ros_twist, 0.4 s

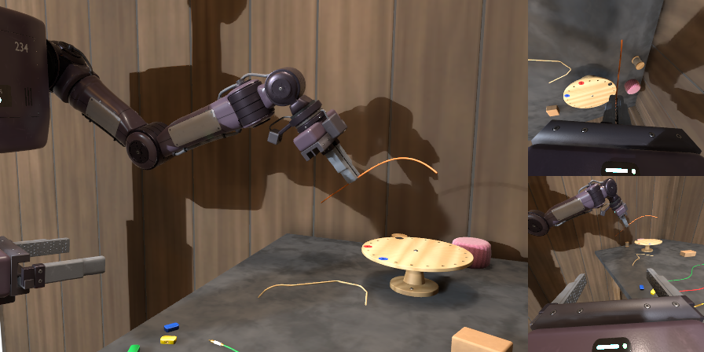R 430 -228 910, 55 83 -8, 83 -55 1, 110. L 765 143 981, 60 11 -79, 30 89 35, 2. Camera 819 -752 1101, -24 96 -14, 97 24 0

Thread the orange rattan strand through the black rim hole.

right_twist: {linear: {x: 0.000, y: 0.000, z: 0.000}, angular: {x: 0.00, y: 0.00, z: 0.00}}
right_gripper: {position: 0.110}
left_twist: {linear: {x: 0.142, y: -0.024, z: 0.029}, angular: {x: -0.70, y: -0.83, z: 0.24}}
left_gripper: {position: 0.004}
